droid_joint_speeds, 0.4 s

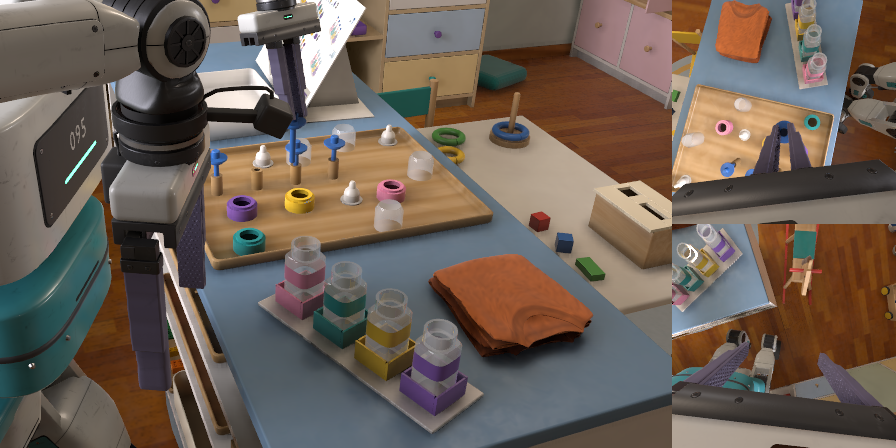R joints -12 135 45 123 -40 85 -127, 301 -219 323, 0 0 -100, 0 -100 0, 128. L joints 67 104 -50 113 -69 90 -30, 338 451 238, 20 -20 -96, -69 -72 0, 14. Torso joints 299. Base. Camera 452 -757 760, -2 85 -52, 100 6 5

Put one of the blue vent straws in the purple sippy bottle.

[0.00, 0.00, 0.00, 0.00, 0.00, 0.00, 0.00, 0.00, -0.03, -0.80, 0.29, 0.18, -0.36, 0.23, 0.88, 1.00, 0.000, 0.000, 0.000, 0.000]
